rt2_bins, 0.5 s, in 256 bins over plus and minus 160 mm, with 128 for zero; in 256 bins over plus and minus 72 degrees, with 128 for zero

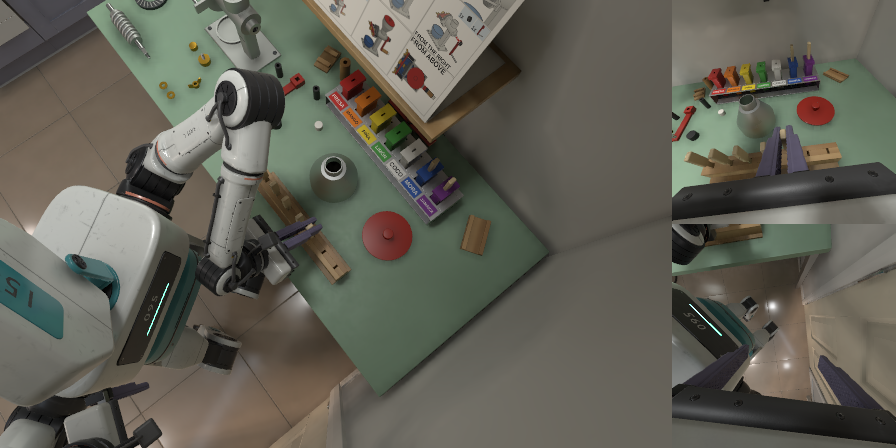R 249 -170 328, 0 0 -100, 64 -77 0, 128. L 359 258 136, 42 64 -64, 83 -55 0, 9. Camera 472 70 1063, -7 22 -97, 95 31 0

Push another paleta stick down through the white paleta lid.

0 128 128 128 128 128 128 0 150 149 160 129 128 127 243
